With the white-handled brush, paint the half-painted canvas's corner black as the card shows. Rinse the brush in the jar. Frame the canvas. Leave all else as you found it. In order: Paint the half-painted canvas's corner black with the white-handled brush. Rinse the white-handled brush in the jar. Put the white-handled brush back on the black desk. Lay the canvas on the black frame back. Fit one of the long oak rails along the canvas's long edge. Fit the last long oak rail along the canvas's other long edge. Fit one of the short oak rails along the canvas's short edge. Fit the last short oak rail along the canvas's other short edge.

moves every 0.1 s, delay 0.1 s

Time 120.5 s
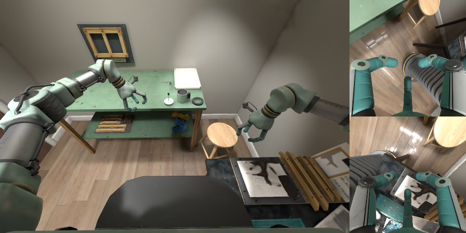C548 R588626333482598500598518501041t500467646i523513646m477514646e634557272 L448618380542591500591458500046t500531633i527484633m473485633e400561313 E500547

R571513464500500495500t500502500i499500500m501500500
R570518465500499494500t500501500i503501501m497501501
R570522465500499494500
R569524465500499494500m497502501
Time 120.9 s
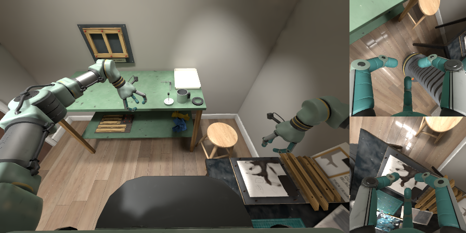C548 R614630321488599500599512501037t500471646i522513646m478513646e640556254 L448618381542591500591458500046t500531633i527484633m473485633e400561313 E500547

R569524465500500494500
R569523466500500494500
R568524466500500494500
R557530471500500495500
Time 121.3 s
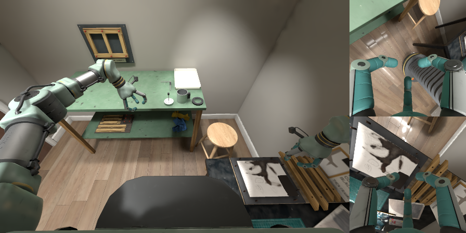C548 R639640309495600500600505502042t500471646i525514647m475515647e642555242 L448618381542591500591458500046t500531633i527484633m473485633e400561313 E500547

R540538479
R521539488500500498500
R508533495
R502521498
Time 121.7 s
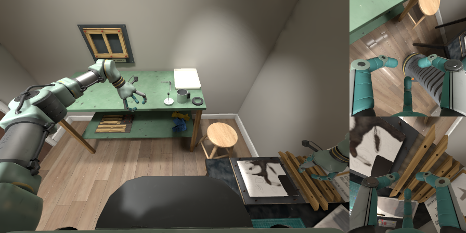C548 R656652301499600500600501502042t500471646i525514647m475515647e642557242 L448618381542591500591458500046t500531633i527484633m473485633e400561314 E500547

R499510499
hold
hold
hold
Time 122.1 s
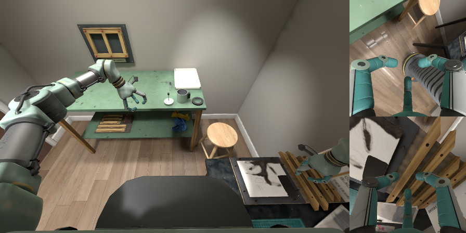C548 R657658300499600500600501502042t500471646i525514647m475515647e642558244 L448618381542591500591458500046t500531633i527484633m473485633e400561313 E500547

hold
hold
hold
R498497501
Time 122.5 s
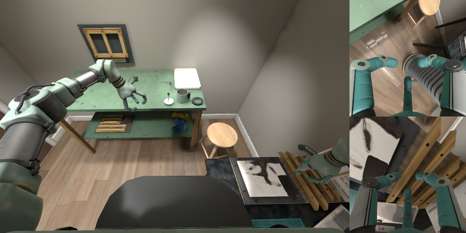C548 R657658300500600500600500502042t500471646i525514647m475515647e642558244 L448618381542591500591458500046t500531633i527484633m473485633e400561313 E500547

hold
hold
hold
R501506497
